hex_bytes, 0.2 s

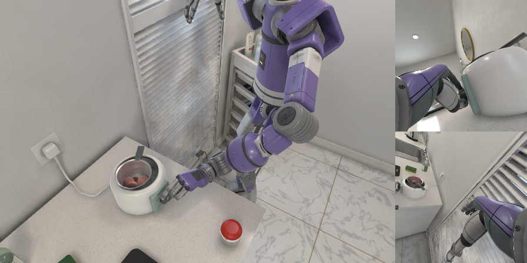R 28 347 924, 0 100 0, -98 0 -22, 96, tips 15 -12 123, 21 106 124, 4 106 125, -13 107 122. L -97 719 436, -72 54 -44, 32 82 48, 12, tips 14 -29 124, 15 -68 125, 7 -45 63, -10 -43 55. Camera 1675, 0 70 71, 100 0 0

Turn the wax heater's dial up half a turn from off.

800800800800800800000800800800800800800800800800800800800800800800800800800DE87F386A80D7F578E80F800800800800800800
